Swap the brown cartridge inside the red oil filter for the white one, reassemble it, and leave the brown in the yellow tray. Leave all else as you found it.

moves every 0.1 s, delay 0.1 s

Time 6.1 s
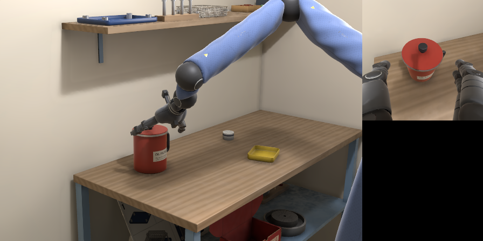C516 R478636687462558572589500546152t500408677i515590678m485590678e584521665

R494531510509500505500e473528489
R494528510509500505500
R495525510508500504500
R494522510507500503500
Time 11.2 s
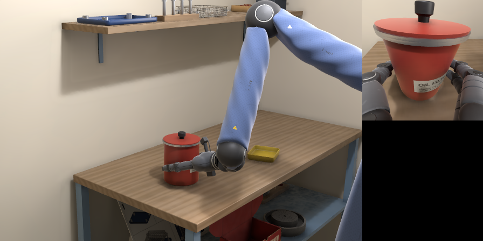C516 R504660671443534575580500561131t500419677i515572679m485572679e565528641

Rt500495500i500510499m500510499
hold
hold
hold
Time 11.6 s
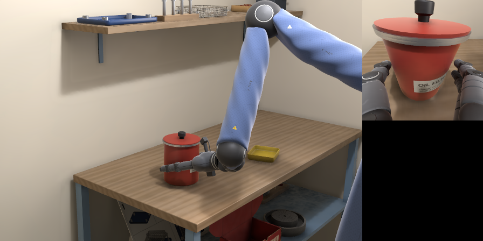C516 R504660671443534575580500561152t500410677i515588678m485588678e565528641

hold
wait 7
R503493495499499499500
R509484488497499498500
R513473482494500496500
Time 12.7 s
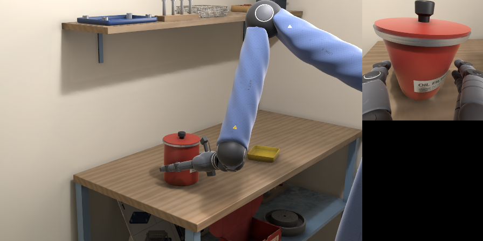C516 R505658670443536574579500561152t500410677i515588678m485588678e567524642

R515463480492500493500
R514456482491499491500
R513452484490497490500e566450537
R510453487492492489500e570457540
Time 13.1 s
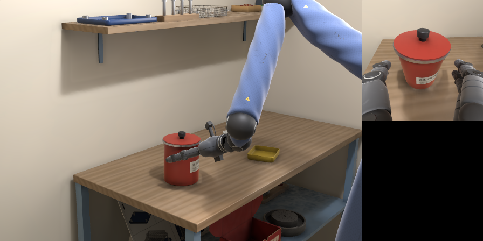C516 R510645663446547570579499561152t500410677i515588678m485588678e581509649

R506458491495487488500e568469542
R502467496498485488500
R500473500499484489500
R499478502499484490500
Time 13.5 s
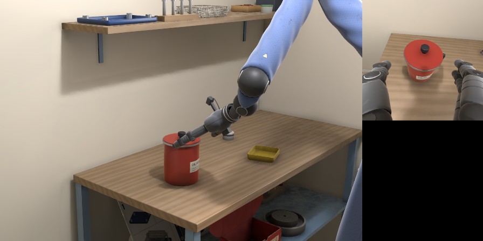C516 R513628659445560558568491573152t500410677i515588678m485588678e608494662

R497480504499484490500
R496482506499485489500
R494485509498486488500
R492489511496486487500e530509525
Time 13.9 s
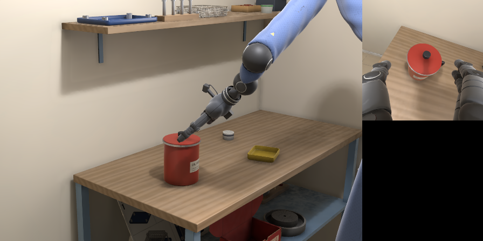C516 R512621661444570545548482586152t500410677i515588678m485588678e627493676

R490492514495487487500
R491493514495489488500
R492494512496491490500
R495495508498493493500
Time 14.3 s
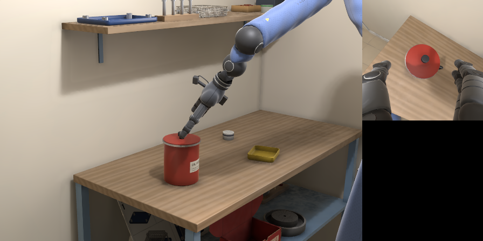C516 R509618667451582531527481594152t500410677i515588678m485588678e636496683

R498497502499497497500
hold
hold
R500499498500500500500
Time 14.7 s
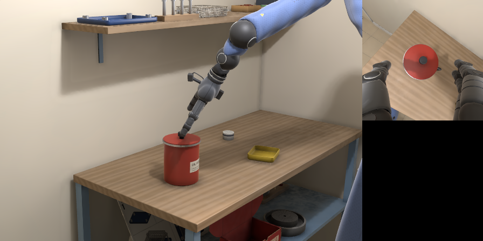C516 R507617669455585526521481596152t500410677i515588678m485588678e637497685

Rt500494497i500498500m500498500
Rt500510504i500488504m500488504
Rt500514505
Ri500488503m500488503
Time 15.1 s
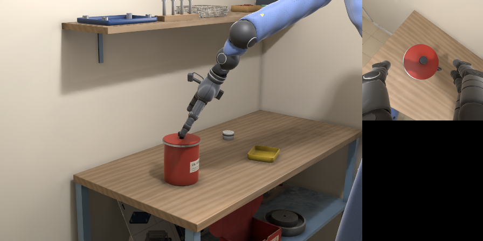C516 R507617669455585526520481596147t500413678i515582680m485582680e637497685

Rt500514505i500488503m500488503
Rt500515504i500488503m500488503
Rt500515503i500488502m500488502
Rt500510502i500488502m500488502
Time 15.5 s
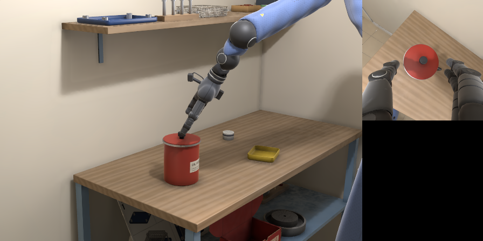C516 R507617669455585526520481596113t500432684i515567684m485567684e637497685

Rt500508501i500488501m500488501
Rt500506501i500488501m500488501
Rt500504500i500488501m500488501
Rt500503500i500488500m500488500
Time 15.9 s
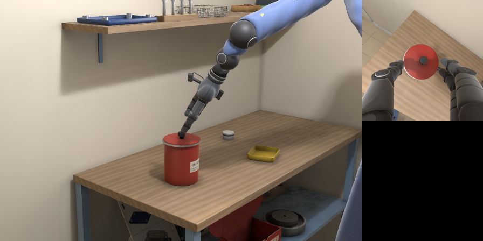C516 R507617669455585526521481596089t500442686i515553686m485553685e637497685

Rt500503499
Rt500504499i500494499m500494499
Rt500505499i500496499m500496499
Rt500506499i500496499m500496499
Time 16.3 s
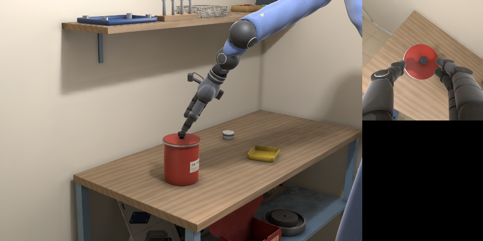C516 R507617669455585526521481596074t500446685i515542685m485542685e637497685

Rt500507499i500496499m500496499
Rt500507499i500496499m500496499
Rt500507499i500497499m500496499
Rt500506499i500497499m500497499
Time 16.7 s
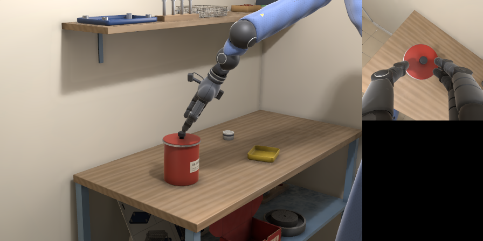C516 R507617669455585526521481596061t500455684i515538684m485538684e637497685

R499500499t500522493i500484494m500484494
R494507502t500512494i500493495m500493495
R488516506501500500500t500505495i500498496m500498496
R485521508
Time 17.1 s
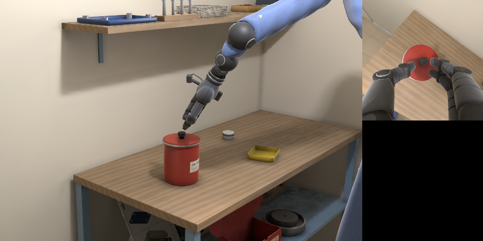C516 R506619670455585526520481596033t500471678i515527679m485527679e636498685

R486520506
R491515504
R494511503e492515509
R497505501e495512508
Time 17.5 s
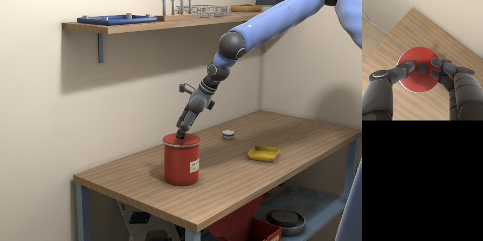C516 R500628673455585527520481596040t500468677i515530678m485530678e629505688

Re498507505
hold
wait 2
Rt500505500i500495500m500496500
Rt500513500i500488500m500488500
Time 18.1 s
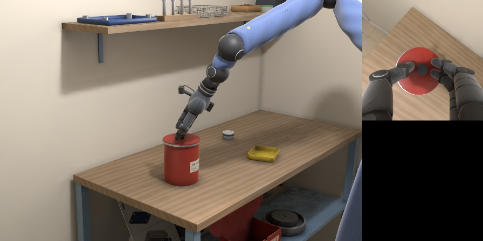C516 R500629673455585527520481596040t500468677i515531678m485530678e628506689

Ri500488500m500488500
Rt500504499i500497499m500497499
Rt500508497i500494498m500494498
Rt500513494i500492496m500490496
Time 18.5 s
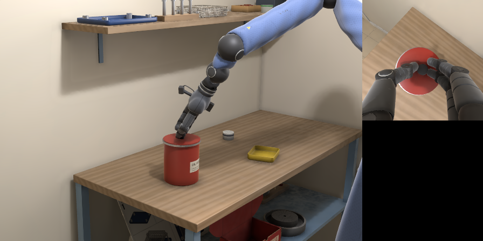C516 R500629674455585527520481596021t500478677i515520678m485522679e628506689

R500498498t500513495i500491497m500489497
R500490498t500512495i500493498m500487496
R500482498t500511496
R501478498m500485495
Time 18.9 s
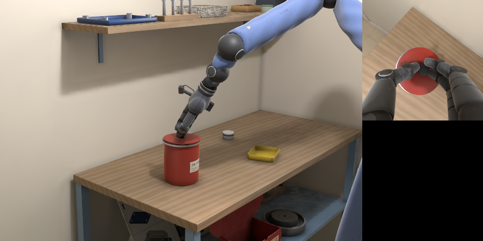C516 R500628673455585527520481596013t500482675i515512675m485523678e629505688

R501479498
R500486499i500499500m500484495
hold
hold
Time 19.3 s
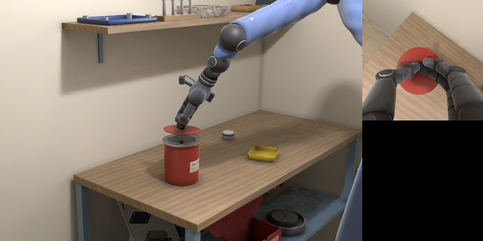C516 R500620673455585527520481596012t500482675i515510674m485523678e632502687

hold
R508498511500502500500
R517498525501503500500
R525498537501504499500e526504514
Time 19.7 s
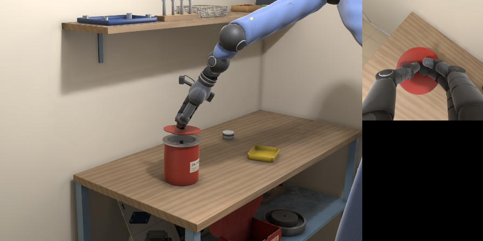C516 R501620675455585527522481596012t500482675i515509674m485523678e633503688

R528499542500505499500e529508517
R528500543500505499500e532522528
R528503544501505499500e531529532
R528508544501505499500e530535533
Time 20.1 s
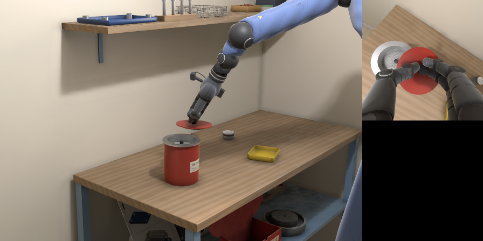C516 R512620693458585530527480594012t500482675i515509674m485523678e646507696

R528511542501505499500e528531527
R526520538502506499500e521525520
R521528532502506500500e514530520
R513538520501506499500e503539522
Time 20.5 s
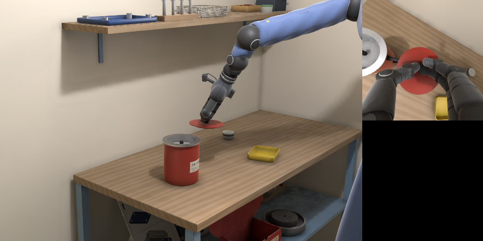C516 R524626712461586534534479592012t500482675i515509674m485523678e658519707

R507545510501505499500m500483494e491536516
R501549502502505499500e483529511
R500550498502505500500e479524507
R500547497501504500500
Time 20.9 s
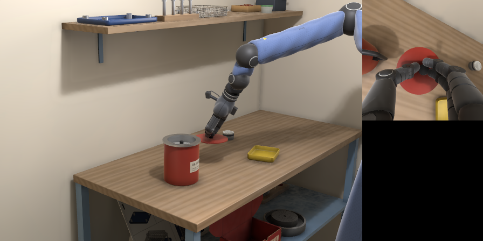C516 R528645719465586538541477588012t500482675i515509674m485523678e656532714

R501541498500503500500
R501530498500502500500
R500519498
R500509498
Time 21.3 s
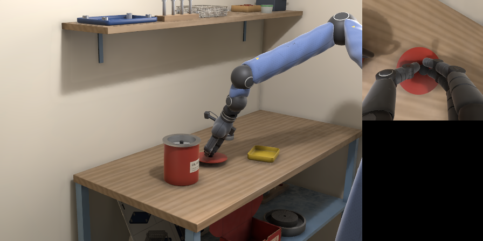C516 R529664718467586540545477586012t500482675i515509674m485523678e649541716

hold
hold
hold
Rt500506498m500489497
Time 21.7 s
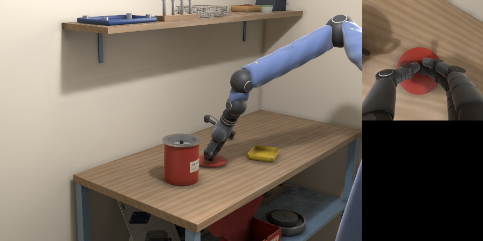C516 R528666718467585540545477586013t500481676i515509674m485523679e648543716

Rt500501500m500498500
Rt500499500i500501500m500501500
Rt500497500i500503500m500502500
R500500499t500496499i500505500m500503499
Rt500493500i500511501m500506499
Rt500493501i500512503
Ri500511503m500501500
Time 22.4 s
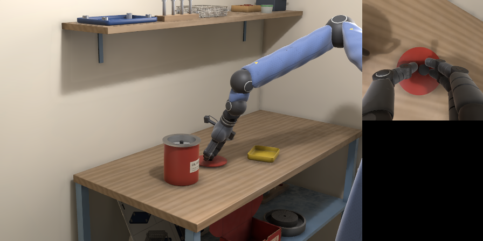C516 R528666718467585540545477586025t500475675i515517675m485528678e648543716

R500498498i500508502
Ri500505501
Rt500499500
hold
hold
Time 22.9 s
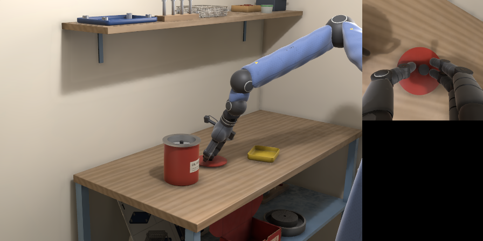C516 R528666718467585540545477586034t500471676i515527678m485528678e648543716

hold
R500494499
R500485499
R500473498501499500500e507487497
R500461498501497500500e512481495
R500453496500495499500e515478494
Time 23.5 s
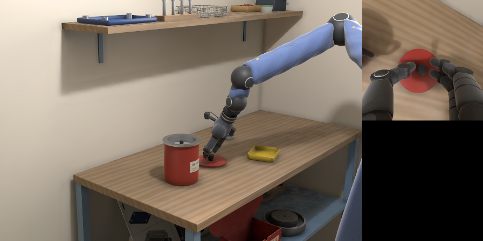C516 R528661718467585540545477586034t500471676i515527678m485528678e650540716

R498450493500494499500
R494451486501494499500
R490457476501493499500
R487462467501493499500
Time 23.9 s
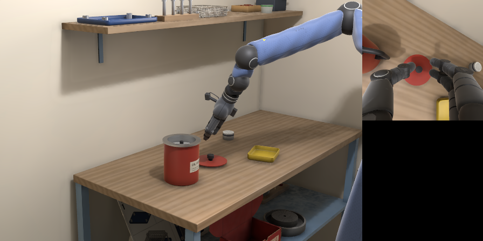C516 R527641715464585538537476590034t500471676i515527678m485528678e655529712

R485467462501493499500e487479486
R483470460501493499500
R483476457500493499500
R482483455500494499500
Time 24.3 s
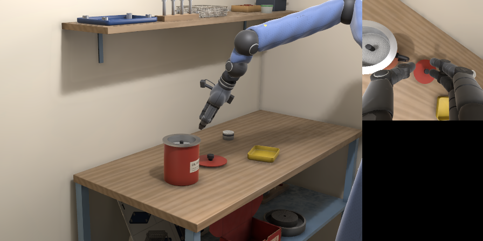C516 R520625698461585535526474593034t500471676i515527678m485528678e649518705

R482490453501494499500e474489485
R481495452501493499500e472490484
R481497452500493499500e472493485
R482501459500494499500
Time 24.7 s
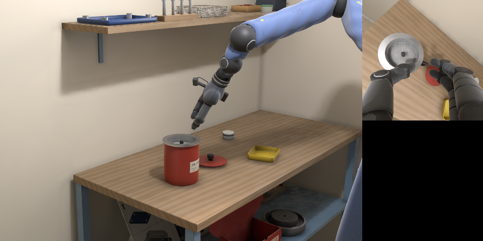C516 R513622681459585533518472594034t500471676i515527678m485528678e639514699

R484508475500496500500
R489511489500498500500
R495506497
hold
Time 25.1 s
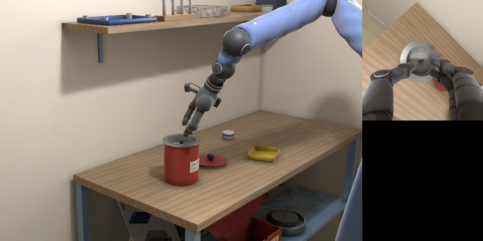C516 R506625669458586530512472595034t500471676i515527678m485528678e629514695

hold
hold
R495509501t500504500i500496500m500495500
R490518504500499500500
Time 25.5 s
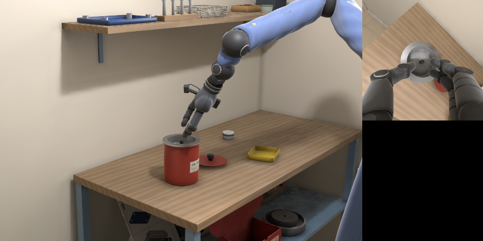C516 R506625669458586530512472595034t500471676i515527678m485528678e629514695

R488522505t500504500m500495500
R490518505t500501500i500499500m500499500
R493514503t500506498i500496499m500496499
R495509502t500502500i500499500m500499500
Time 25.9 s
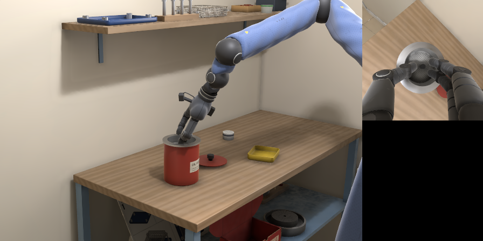C516 R501635672458586529511472596025t500475676i515523678m485523678e624521697

R497505501t500506498i500496499m500495498
Rt500509497i500492498m500491497
Rt500510496i500491497m500490497
R500499498t500494503i500503502m500504502
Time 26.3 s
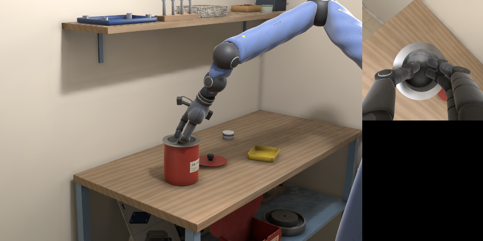C516 R500637673458586529511473596013t500483674i515519677m485518676e623522698

Rt500490504
Rt500488505m500508503
Rt500492503m500503501
R500499497t500493502
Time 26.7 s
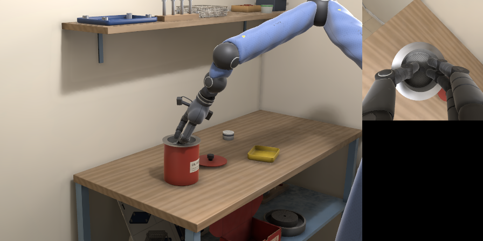C516 R500637673458586529511472596021t500478677i515521678m485522678e623522698

Rm500499500
hold
hold
Rt500506500i500494500m500494500
hold
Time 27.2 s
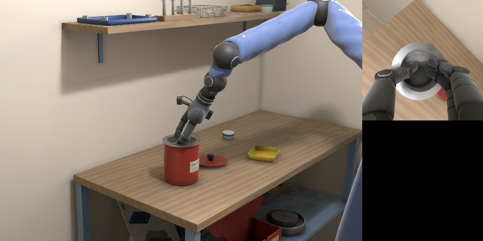C516 R500636673458586529511473596022t500477677i515521678m485521678e623522698

R500500498t500507499i500494499m500494499
Rt500507499i500494499m500494499
Rt500507500i500494500m500494500
Rt500501500m500500501
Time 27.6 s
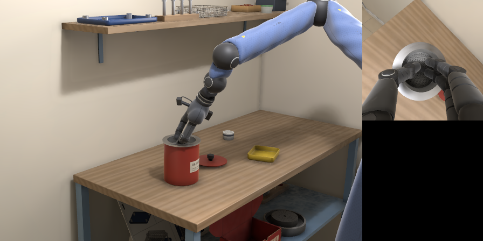C516 R500637673458586529511472596007t500485677i515514678m485515678e623522698

Ri500495500m500500499
Rt500504499i500499500m500496499
Rt500510496i500496498m500492497
Rt500515494i500493496m500488496
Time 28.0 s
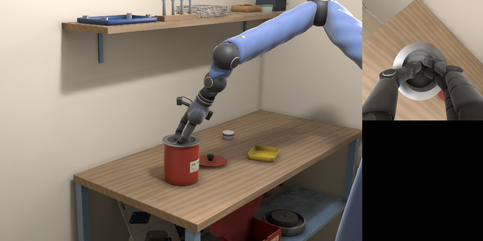C516 R500637673458586530511472595003t500487677i515509678m485515679e623522697

Rt500516492i500491495m500485494
Rt500515493i500494497
R500493498t500514494
R500483498m500484494e506492498
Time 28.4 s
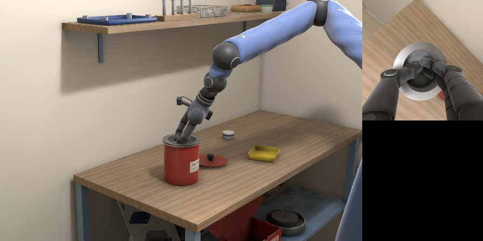C516 R500637673458586530511472595000t500489676i515503674m485515679e623522697

R500473498t500513494e509488497
R500467498e510487496
R500473499e508490497
R500486499500500500500e504496499
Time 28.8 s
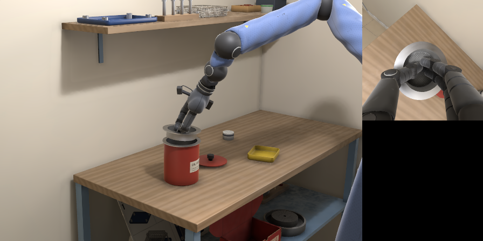C516 R500626673457586529511472596000t500489676i515503674m485516679e626517695

hold
hold
hold
hold
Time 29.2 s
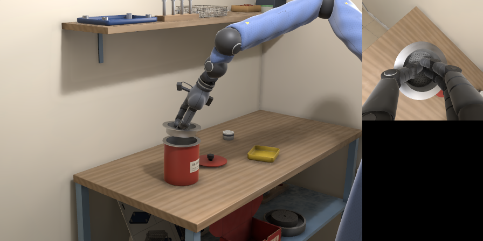C516 R499624673457586529511473596000t500489676i515503674m485516679e627515695

R516498500500501500500
R532499503500502499500
R544498505501503499500
R548498505501503499500
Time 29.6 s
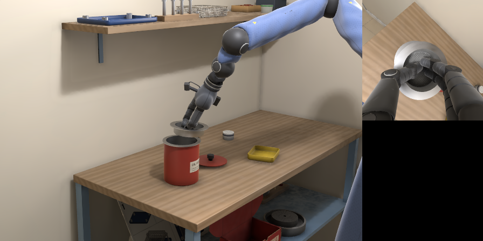C516 R508624674458586530512472595000t500489676i515503674m485516679e632515697

R550498505501504498500e535496510
R549500506500504498500e535497509
R548505505501504498500e533500510
R546514505501504498500e527506511
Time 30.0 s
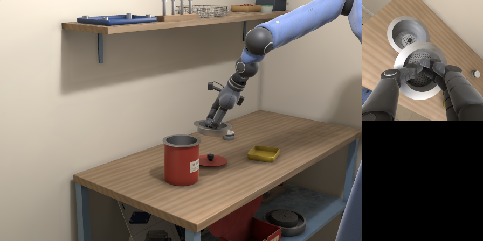C516 R530624677461586533517471594000t500489676i515503674m485516679e648512701

R537527504501504498500e514512511
R527538503500504498500e500517511
R519545502500504497500t500512495m500483493
R515547500501504498500
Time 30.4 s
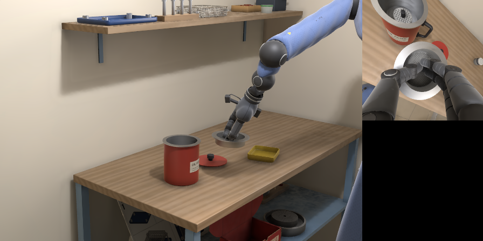C516 R545638679465586536522470593000t500489676i515503674m485516679e654516705

R514548500501504498500
R513547500501504499500e481527509
R511542500501503499500e483524507
R508534499501502499500e486522507
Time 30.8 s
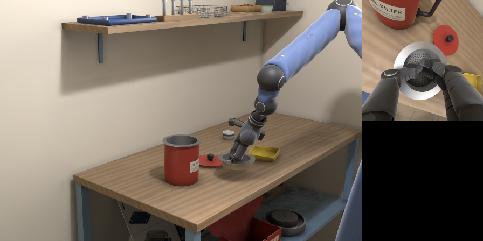C516 R550659680469587539526469591000t500489676i515503674m485516679e646527709

R504524498e491518506
R501515498e496514506
R501507499e500509504
Re502504503
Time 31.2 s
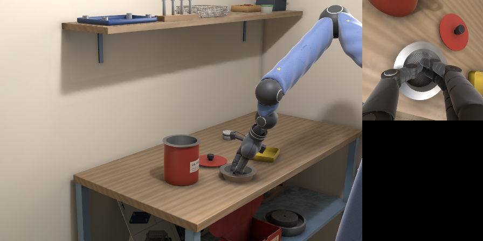C516 R552669680470587539527468591000t500489676i515503674m485516679e640534711

hold
hold
Rt500493500i500499498m500503500
Rt500495499m500504500
Rt500495498m500506500
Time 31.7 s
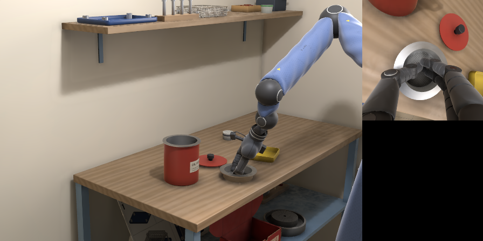C516 R552669680470587539527468591000t500488676i515503674m485516679e640534711

R500501498t500494499i500498498
Rt500492500i500498498m500500501
Rt500489502m500497500
Rt500487504m500495500
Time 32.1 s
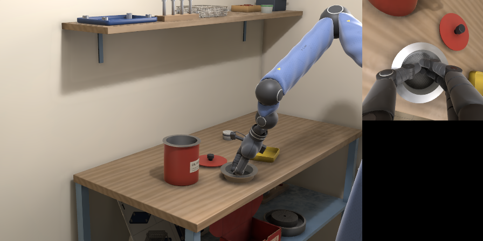C516 R552669680470587539527469591004t500484674i515501671m485521679e641534711

Rt500492504m500494500
Rt500498503m500498500
Rt500503502m500501500
Rt500505502
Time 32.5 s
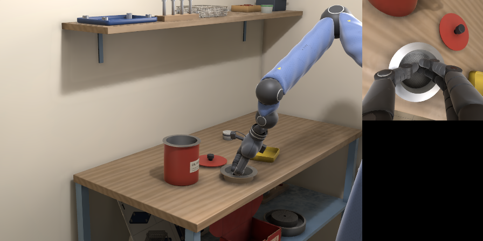C516 R552668680470587539527469591006t500479676i515500671m485515679e641534711

Rt500505501
hold
Rt500499500
Rt500495499
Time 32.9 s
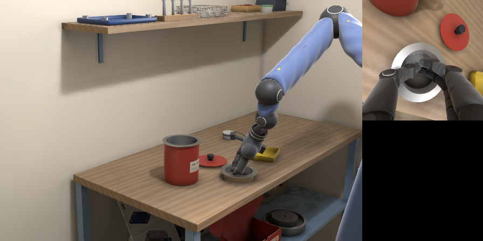C516 R552669680470587539527469591001t500485677i515500671m485517679e641534711

R500499499t500497499
R500492499t500497499
R500482498t500496500
R497472498500500499500m500501500
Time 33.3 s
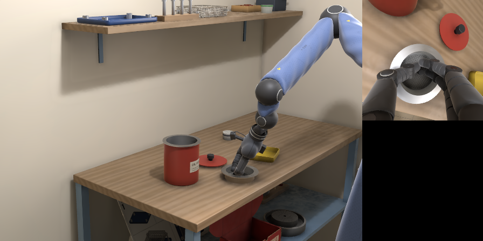C516 R552668680470587539527469591004t500483676i515500671m485517679e641533711

R494467498498499498500t500498501m500501499e514482495
R486462497496498496500e514480494
R478457497495497494500e509480492
R473455496494496493500m500501500e503481490
